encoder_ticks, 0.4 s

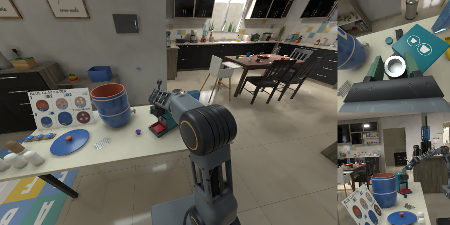R joints -13 17 95 -49 20 -122, 654 83 277, 82 -8 -57, -11 -99 -1, 50. Torso joints 355. Base. Camera 24 148 666, 77 -17 -62, -22 -98 0
1905,2240,3134,1495,2279,660,50,355,0,0,2048

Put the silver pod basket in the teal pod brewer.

1904,2244,3140,1469,2271,687,41,355,0,0,2048
